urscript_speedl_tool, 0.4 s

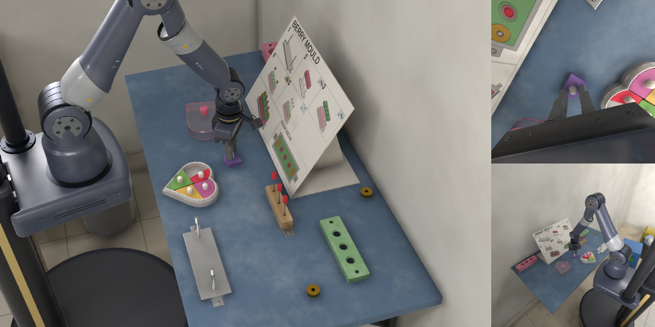R -70 1227 1300, -1 100 0, -31 0 -95, 24. Base. Camera 2063, -2 70 71, 100 3 0

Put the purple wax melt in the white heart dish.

speedl(in_tool([-0.001, 0.000, 0.010, 0.00, 0.00, 0.00]), a=5)
rq_move(200)
set_base([0.000, 0.000, 0.000])
